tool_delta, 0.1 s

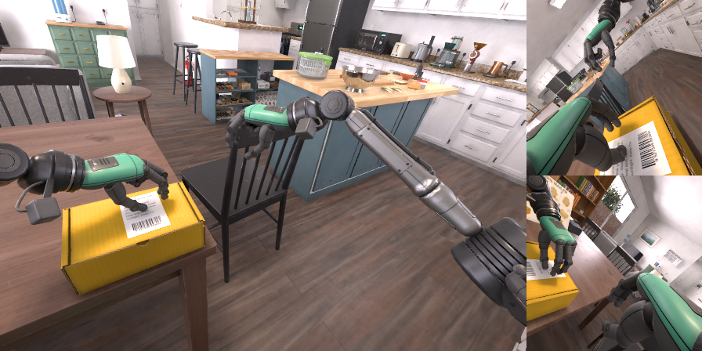R -21 251 475, -39 91 17, -83 -42 36, 30, tips 15 24 124, 24 70 126, 7 69 125, -10 40 66, -22 39 59. L -193 338 377, 28 91 31, -68 41 -61, 30, tips 14 -25 124, 24 -69 126, 6 -70 125, -9 -40 66, -21 -39 60. Base. Head -25 20. Camera 1192, 6 56 83, 99 -11 0

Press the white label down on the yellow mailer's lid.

R500500501500500500501t500500500i500500500m500501500r500500500l500500500 L502504507499500499501t500501501i500500500m500500500r500500500l500500500 B500500500
